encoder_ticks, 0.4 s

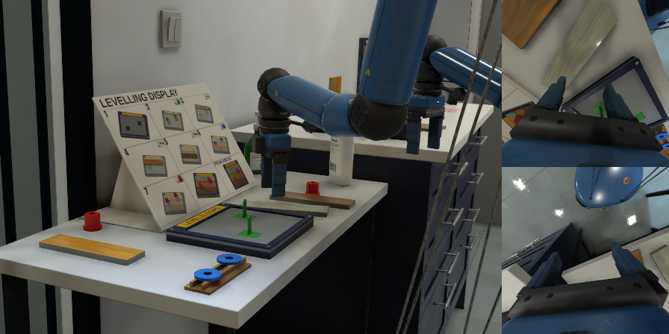R joints 5 -23 136 0 -113 -5, 279 -233 1025, 0 0 -100, 0 100 0, 94. L joints -16 7 94 0 -100 73, 461 105 950, 0 0 -100, -84 55 0, 70. Torso joints 845. Base. Camera -417 1165 1290, 65 -73 -21, -74 -67 2
2105,1786,3590,2048,768,1991,94,1863,2123,3115,2048,905,2881,70,845,0,0,2048

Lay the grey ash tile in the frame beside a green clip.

2105,1786,3590,2048,768,1991,94,1812,2144,3064,2046,936,2741,70,845,0,0,2048
